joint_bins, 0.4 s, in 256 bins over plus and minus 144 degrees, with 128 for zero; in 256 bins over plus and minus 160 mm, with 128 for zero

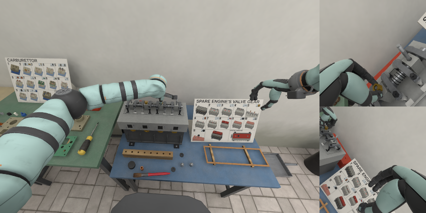R joints 52 100 -39 123 105 -69 54, 428 -329 1168, 0 0 -100, 98 21 0, 36, tips 12 15 104, 18 64 106, 3 63 105. L joints 78 30 -73 81 69 -84 96, 577 25 1008, 0 0 -100, -100 2 0, 3, tips 11 -28 104, 13 -51 105, 6 -37 55. Torso joints 337. Base. Head 3 43. Camera 97 4 1469, 69 4 -72, 6 -100 0

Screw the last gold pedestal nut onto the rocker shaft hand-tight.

128 128 128 128 128 128 128 113 128 128 128 128 128 128 128 128 128 125 131 134 120 150 147 60 0 128 130 129 127 126 129 128 127 127 128 128 128 128 128 128
